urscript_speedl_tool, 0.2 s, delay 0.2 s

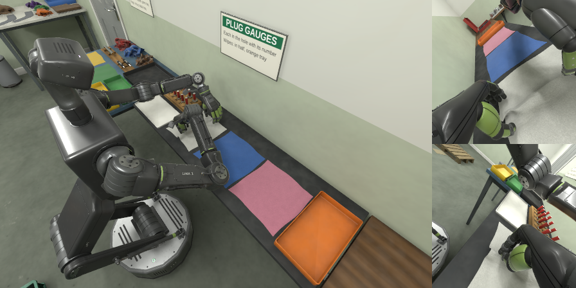R -189 760 748, -1 100 1, -65 -2 76, 0, tips 11 49 119, 18 51 125, 4 54 124, -12 51 122, -27 53 109. L -42 768 863, 0 100 0, -65 0 76, 56, tips 15 -12 124, 21 -82 125, 4 -83 125, -13 -83 122, -28 -85 109. Base. Camera 794, -1 75 66, 100 1 0

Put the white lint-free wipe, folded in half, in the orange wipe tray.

speedl(in_tool([0.000, 0.000, 0.000, 0.00, 0.00, 0.00]), a=5) # right
rq_move(255) # right
set_thumb([-0.006, -0.030, 0.017]) # right
set_index([0.004, 0.019, 0.010]) # right
set_middle([-0.002, -0.008, 0.007]) # right
set_ring([0.000, 0.000, 0.000]) # right
set_little([0.000, 0.000, 0.000]) # right
speedl(in_tool([0.000, 0.001, 0.009, 0.00, 0.00, 0.00]), a=5) # left
rq_move(106) # left
set_thumb([0.000, 0.000, 0.000]) # left
set_index([0.000, 0.000, 0.000]) # left
set_middle([0.000, 0.000, 0.000]) # left
set_ring([0.000, 0.000, 0.000]) # left
set_little([0.000, 0.000, 0.000]) # left
set_base([0.000, 0.000, 0.00])
